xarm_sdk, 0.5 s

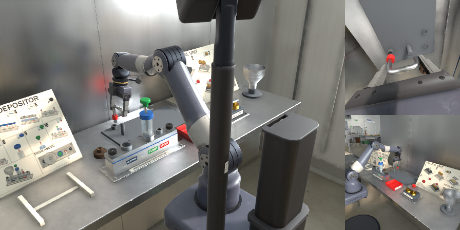R 643 8 1020, -1 19 -98, -100 -2 1, 87. Base. Camera -495 692 1647, 67 -59 -45, -67 -74 -2
arm.set_servo_cartesian([643.0, 8.2, 1020.3, 179.6, 10.9, -89.0])
arm.set_gripper_position(671)
base.move(0.0, 0.0, 0.0)

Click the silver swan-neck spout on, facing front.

arm.set_servo_cartesian([554.5, -32.6, 1059.0, 179.6, 11.0, -89.0])
arm.set_gripper_position(592)
base.move(0.0, 0.1, 0.0)
